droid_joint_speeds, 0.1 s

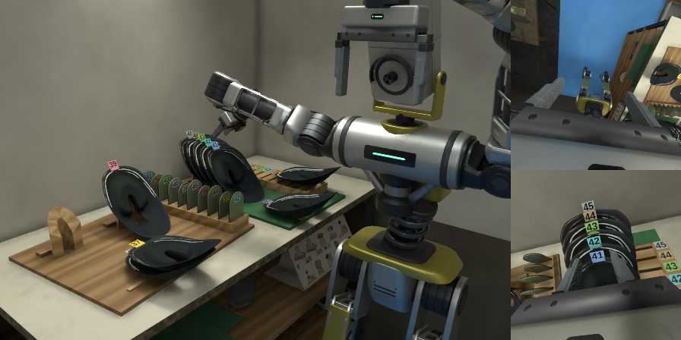R joints 140 63 57 96 120 67 -90, -141 -751 238, 1 -74 -68, -100 -1 0, 52. L joints 157 5 -131 55 158 -111 37, 395 84 531, 0 0 -100, 0 -100 0, 110. Torso joints 458. Base. Camera 1032 366 628, -74 -60 -31, -63 78 1

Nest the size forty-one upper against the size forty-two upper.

[0.01, 0.02, 0.16, 0.25, 0.08, 0.02, -0.28, 0.64, 0.00, 0.00, 0.00, 0.00, 0.00, 0.00, 0.00, 0.00, 0.000, 0.000, 0.000, 0.00]
